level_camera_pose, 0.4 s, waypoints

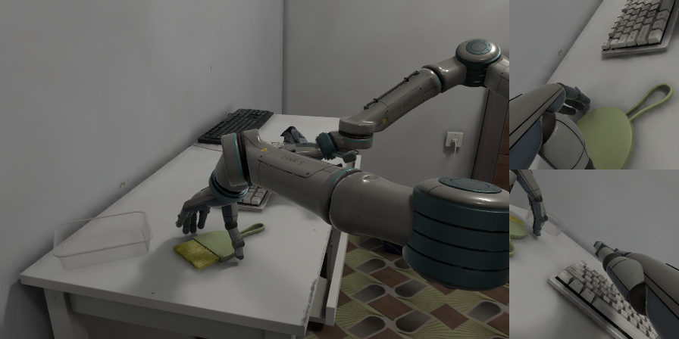R 44 405 927, -45 89 -8, -89 -45 5, 26, tips 55 104 74, 26 140 93, 4 149 97, -18 142 92, -40 121 80. L -74 418 716, 0 100 -1, 65 -1 -76, 93, tips 15 18 118, 21 -111 115, 4 -113 118, -12 -113 115, -28 -109 93. Camera 434, 0 36 93, 100 1 0
R511601482455589492411455505026t500500500i500500500m500500500r500500500l500500500 L481604429500600499565499424093t500500500i500500500m500500500r500500500l500500500

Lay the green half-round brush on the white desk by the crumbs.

L481605429t500495503i500507504m500505503r500504503l500504503
